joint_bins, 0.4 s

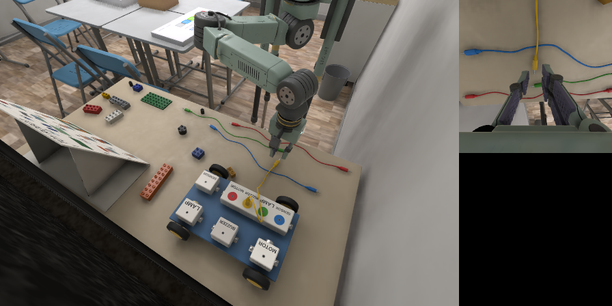R joints 42 100 -88 108 -76 90 76, 675 106 826, -7 1 -100, -18 -98 0, 24. Torso joints 589. Camera 1122 130 1357, -56 -25 -79, -41 91 0

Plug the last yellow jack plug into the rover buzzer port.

125 120 115 120 117 119 130 51 128
